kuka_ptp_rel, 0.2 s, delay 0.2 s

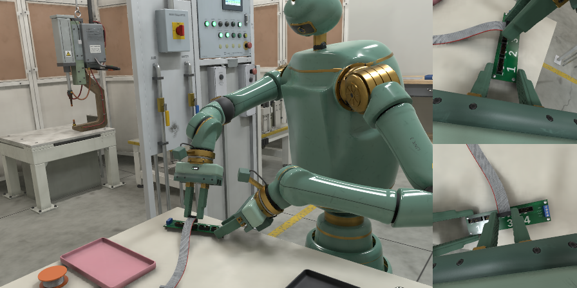R joints 85 -14 -84 61 -139 78 -3, 531 205 45, 24 36 -90, 83 -56 0, 22. L joints -1 48 -6 128 -144 54 -19, 468 245 16, 66 -46 -59, -57 -82 0, 39. Torso joints 261. Camera 655 1051 415, -21 -95 -23, -97 23 -4

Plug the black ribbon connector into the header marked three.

R: PTP_REL {A1 -0.06, A2 -0.06, A3 -0.01, A4 -0.20, A5 0.04, A6 -0.11, A7 -0.10}
R: GRIP(0.0)
L: GRIP(28.9)
